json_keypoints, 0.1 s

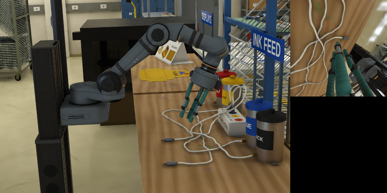R 484 -220 95, -41 -3 -91, -40 -89 21, 34. Base. Camera 250 -1930 636, 4 97 -25, 100 -5 -3
{"arm": {"points": [532.9, -216.3, 204.2, 494.5, -196.3, 89.2, 472.8, -244.1, 100.7]}, "base": [0.0, 0.0, 0.000]}

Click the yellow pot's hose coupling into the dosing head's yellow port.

{"arm": {"points": [531.6, -230.9, 180.2, 477.2, -212.2, 71.5, 457.8, -260.0, 86.3]}, "base": [0.0, -0.2, 0.000]}
